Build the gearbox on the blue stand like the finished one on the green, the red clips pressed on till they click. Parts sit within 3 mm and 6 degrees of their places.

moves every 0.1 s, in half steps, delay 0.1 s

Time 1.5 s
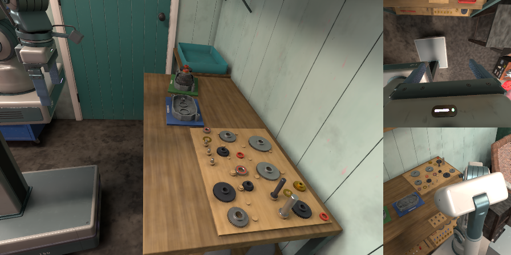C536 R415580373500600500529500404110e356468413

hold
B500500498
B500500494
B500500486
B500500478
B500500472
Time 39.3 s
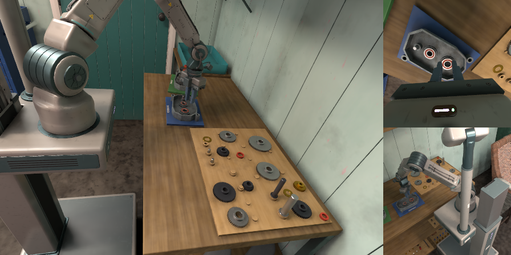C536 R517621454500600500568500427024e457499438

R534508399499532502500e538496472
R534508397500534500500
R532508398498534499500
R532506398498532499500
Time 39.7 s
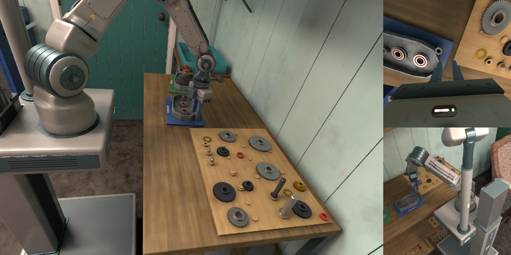C536 R524623432500600500548500412024e466498431

R534508399500530500500
R534508399500530500500e546508467
R534508399500528500500e543512470
R531508407500524500500
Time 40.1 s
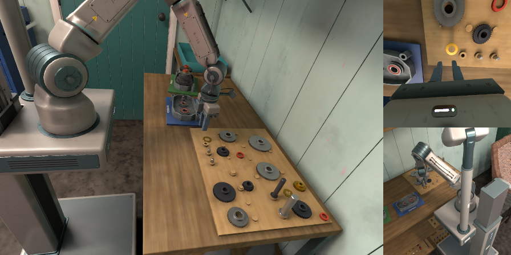C536 R530624412500600500529500404024e473499425

R527510414500520500500
R522514433500514500500
R514516456
R507510479498502499500
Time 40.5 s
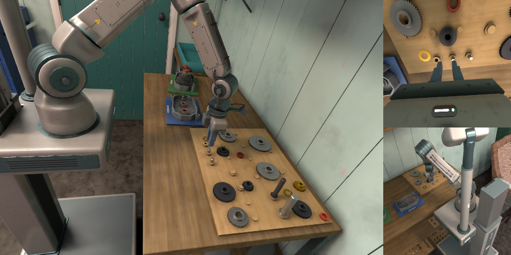C536 R536626394500600501514501401024e482502418

hold
hold
hold
hold
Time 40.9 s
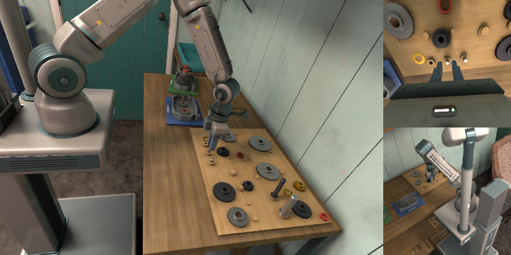C536 R537628392500600500513500401024e484503417

R498516499
R494530500
R496528498
R498518499
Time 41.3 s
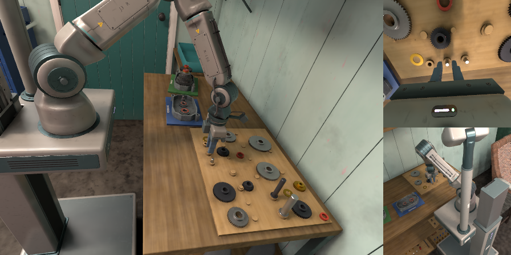C536 R536632391500600500513500401024e486505416

hold
hold
R500500500
hold
R500500500500500500477
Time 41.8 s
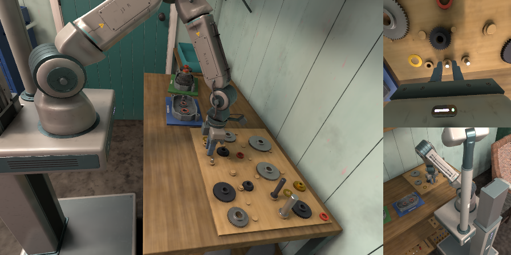C536 R536633391500600500513500401024e486506416

hold
hold
hold
R500496500
R499476502
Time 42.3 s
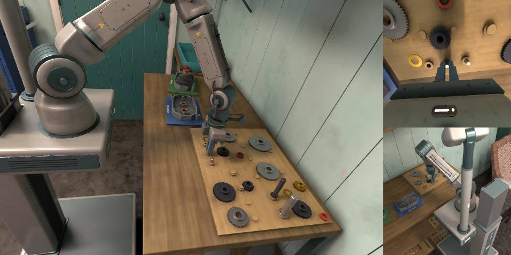C536 R536633391500600500513500401009e486506416

R496456509500498500500
R485448535500492500500e455468520
R473452560500486500500e444468531
R463470582500480500500e444474535
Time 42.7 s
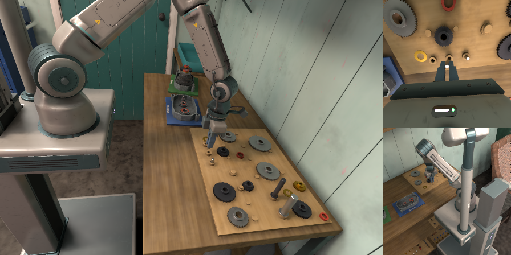C536 R534624396501600500517500401009e477499420

R458486591499476502500e449482533
R459496593499476502500e453490535
R458498595502474501500e456492533
R456500594502472501500
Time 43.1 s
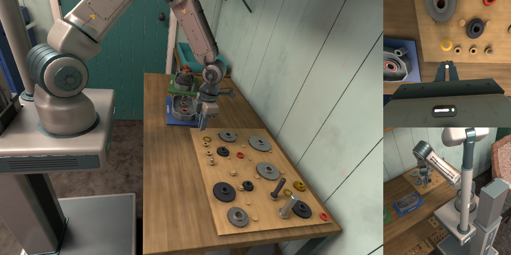C536 R526621416500600500534500406009e467496427

R457500593500472500500
R459500593500472500500
R458498595500472500500
R456498594502472501500
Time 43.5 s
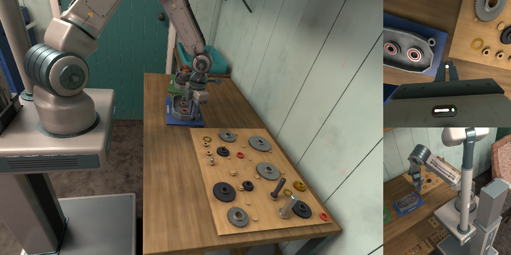C536 R516621437500600500553500415009e458496433

R457500593502472501500e459508531
R459500593500472500500
R458500595500474500500
R458498595500476500500
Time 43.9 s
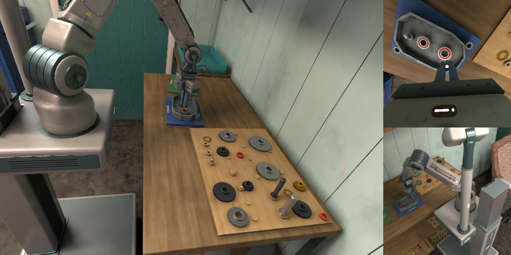C536 R507621457500600500570500428009e449498440

R459498591502476501500
R461500588502480501500
R463502578500484500500e471520529
R473508560500490500500e476522527
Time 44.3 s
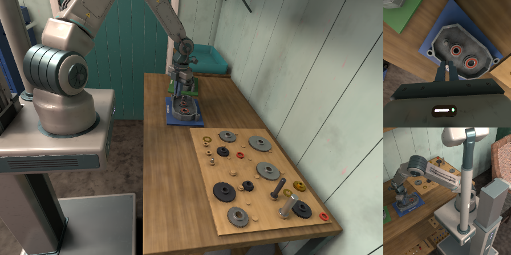C536 R499621477500600500580500440009e443501446

R481512540500494500500
R492508518
hold
hold
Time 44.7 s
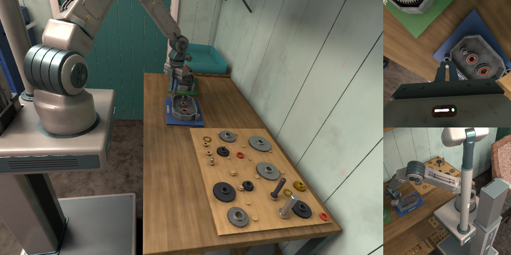C536 R495623484500600500583500444009e441504449

hold
hold
R500506500
R502512501
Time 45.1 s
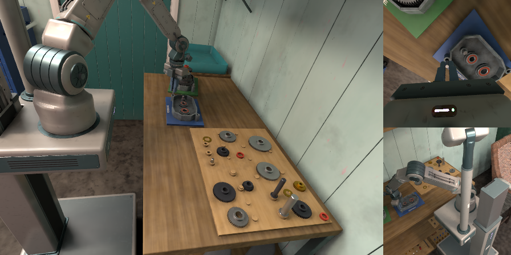C536 R495623484500600500582500443009e441504449

R502514501
R500514500
R498518499
R501526498
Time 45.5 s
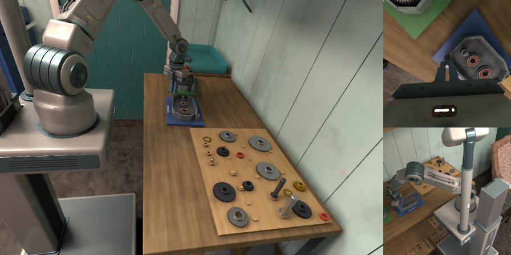C536 R495625484500600500582500443009e442506450

R501536498
R501536498
R499532497
R499528497
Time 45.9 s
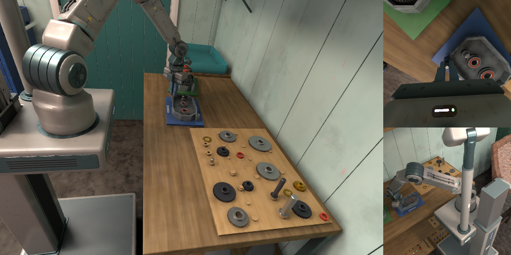C536 R496628484500600500582500443009e443507450

hold
hold
R500512500
R500502500
R500500500
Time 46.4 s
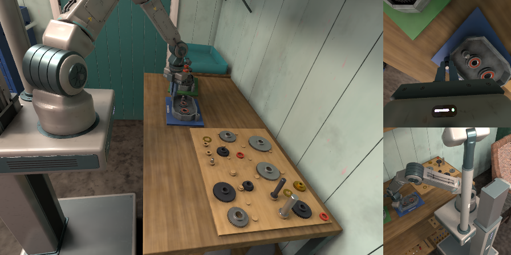C536 R496628484500600500582500443009e443507450

R500498500500500500510
hold
hold
hold
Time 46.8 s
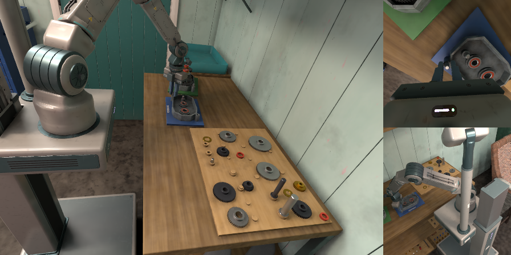C536 R496628484500600500582500443019e443507450

R501496498
R501478498
R500462500
R500470500
R500488500
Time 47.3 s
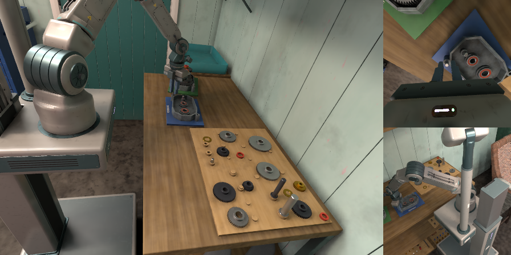C536 R496624484500600500582500443019e442504449

hold
hold
R498500499500500500482
hold
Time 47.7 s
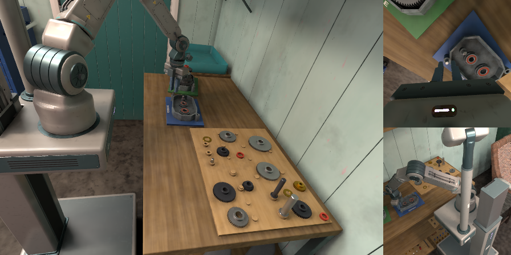C536 R496622484500600500582500443019e442504448

hold
hold
hold
R500506500
R500512500
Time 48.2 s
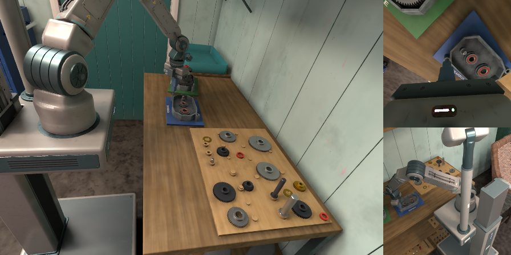C536 R496622484500600500582500443000e442504448

R500518500
R500520500
R501526498e502516512
R501536498
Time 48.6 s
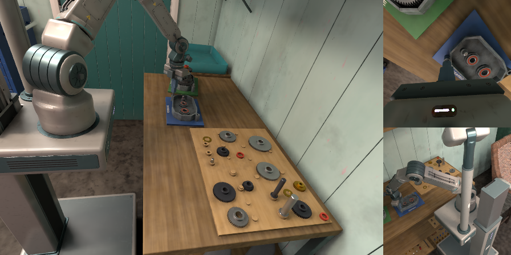C536 R496624484500600501582500443000e442505449

hold
R500534500
hold
hold
R500516500
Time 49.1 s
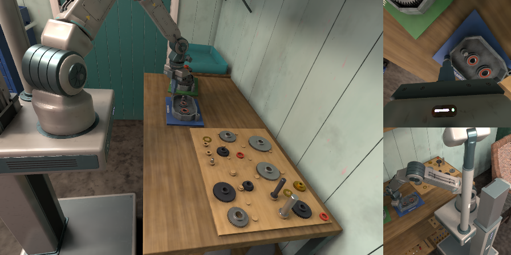C536 R496624484500600501582500443000e442505449

R502498496
R507482483500502500500
R515468463501506498523
R527474435501512498500
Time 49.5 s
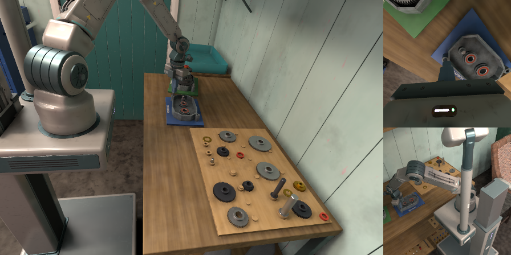C536 R497621481500600500581500442003e442502446

R536492413500518500500
R543502403499524502500e531482474
R544504399500526500500e532486475
R543506399500526500500e538488472
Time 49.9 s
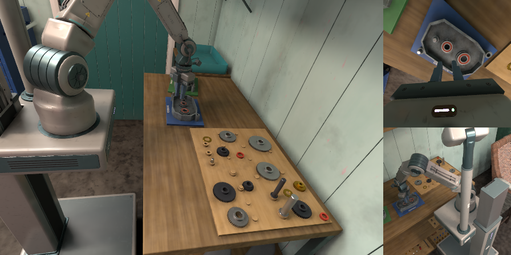C536 R504620464500600500572500431023e447498441

R543506399500528500500
R542508400500530500500
R542508400500530500500
R543506399500530500500
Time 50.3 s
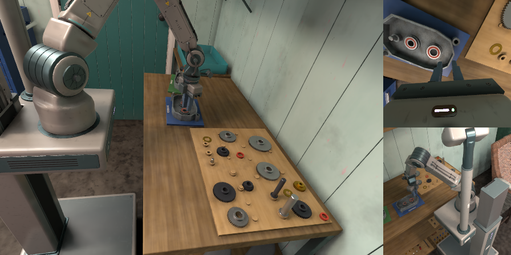C536 R514622439500600501554501416023e458496433

R544506399498530499500e543504475
R543506399498532499500e542508477
R542508400500530500500e547510470
R543508399500530500500
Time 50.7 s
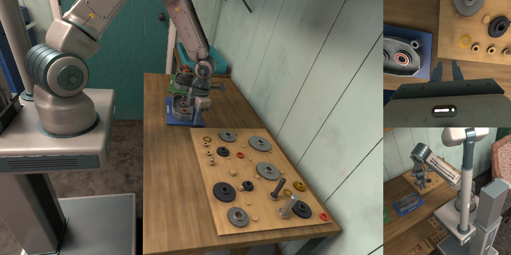C536 R524623417500600500533500406023e468497426

R544506399500528500500
R544506401500526500500
R544506401500524500500
R540508404500522500500e549522466
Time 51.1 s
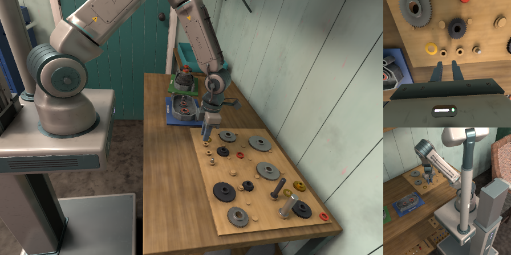C536 R533625395500600501514501401023e479499417

R537508411498520499500
R528512434498512499500
R519514456500506500500
R509512480
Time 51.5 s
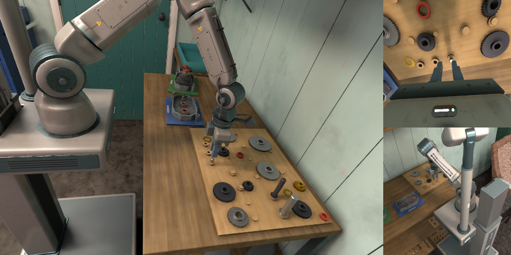C536 R539627381500600500504500400023e486503413

R504504495
hold
hold
R496516498
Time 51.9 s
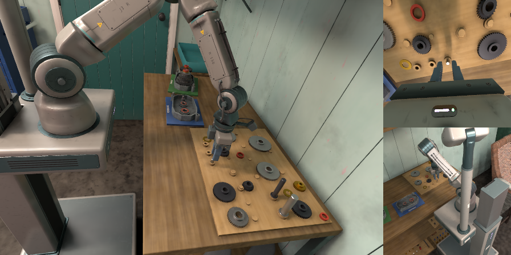C536 R539628379500600500503500400023e488504411

R493528497
R494528498
R498518499
R500508500
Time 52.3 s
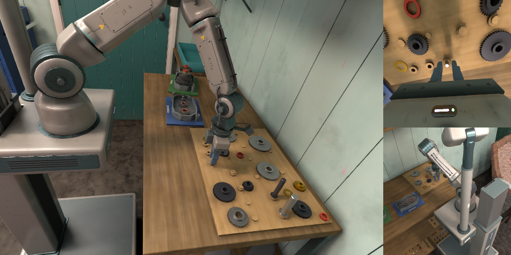C536 R538633379500600500503500400023e490506410

R500502500
hold
hold
R500500500500500500477
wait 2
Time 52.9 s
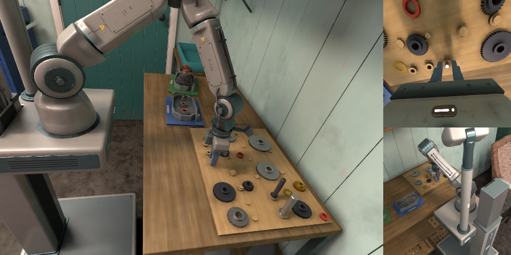C536 R538633379500600500503500400009e491507410

hold
R500488500
R498464504
R495448522500496500500
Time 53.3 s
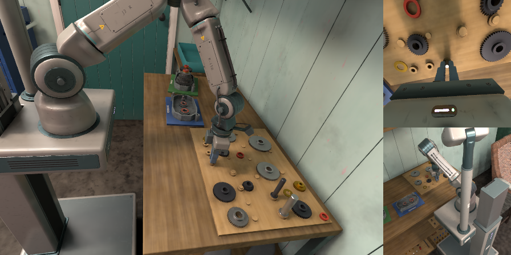C536 R538630379500600500503500400009e489505410

R490448554500488500500e454468533
R486462579498480499500e449476544
R482478594498476499500e454484543
R480492600500474500500e459492541
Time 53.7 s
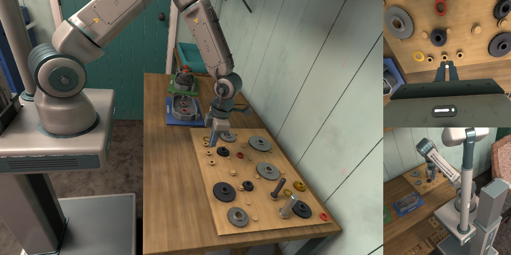C536 R536622392500600500514499401009e481500416

R483496603502474501500
R483498603500472500500
R481498603500472500500
R482500601500472500500
